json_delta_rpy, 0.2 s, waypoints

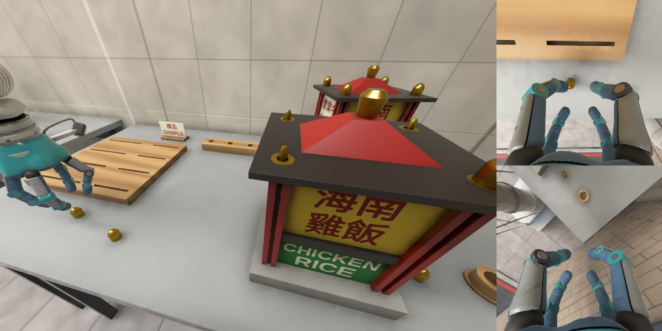R 271 -396 321, 0 0 -100, 8 -100 0, 37, tips 0 -25 123, 25 0 124, 0 25 123, -25 0 123. L 298 440 68, 0 -2 -100, 75 -67 1, 46, tips 0 29 123, 30 0 123, 0 -30 123, -29 0 124. Base. Head 15 35. Camera 161 23 310, 79 21 -57, 26 -97 0

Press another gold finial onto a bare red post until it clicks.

{"right": {"position": {"x": 0.3, "y": -0.3, "z": -0.2}, "thumb": {"thumb_x": 0.0, "thumb_y": -0.5, "thumb_z": 0.0}, "index": {"index_x": 0.6, "index_y": 0.0, "index_z": 0.0}, "middle": {"middle_x": 0.0, "middle_y": -0.3, "middle_z": 0.0}, "ring": {"ring_x": 0.3, "ring_y": 0.0, "ring_z": 0.0}}, "left": {"position": {"x": -0.3, "y": 10.2, "z": -7.2}, "rotation": {"roll": 0.1, "pitch": 0.0, "yaw": 0.0}, "index": {"index_x": 0.9, "index_y": 0.0, "index_z": -0.1}, "middle": {"middle_x": 0.0, "middle_y": -0.1, "middle_z": -0.1}, "ring": {"ring_x": -0.1, "ring_y": 0.0, "ring_z": 0.0}}, "head": {"pan": -0.1, "tilt": 0.0}}
